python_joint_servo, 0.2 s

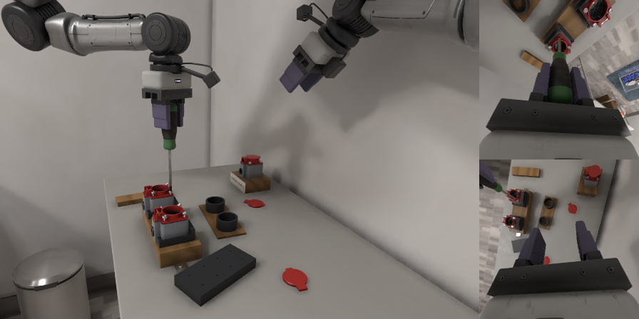R joints -19 37 -16 132 50 -62 -34, 294 -176 346, 29 60 -74, 91 -42 1, 50. L joints 26 31 -90 122 26 -92 -10, 199 76 252, 0 1 -100, -98 19 0, 29. Torso joints 691. Base. Camera -353 -271 372, 91 30 -30, 33 -94 4
right.servo_j([-0.337, 0.653, -0.276, 2.302, 0.868, -1.088, -0.594])
right.gripper.move(0.050)
left.servo_j([0.455, 0.540, -1.573, 2.134, 0.456, -1.597, -0.180])
left.gripper.move(0.029)
torso.move(0.691)
base.move(0.000, 0.000, 0.000)

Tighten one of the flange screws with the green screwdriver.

right.servo_j([-0.338, 0.654, -0.275, 2.304, 0.869, -1.089, -0.593])
left.servo_j([0.592, 0.530, -1.736, 2.126, 0.502, -1.526, -0.608])
left.gripper.move(0.000)
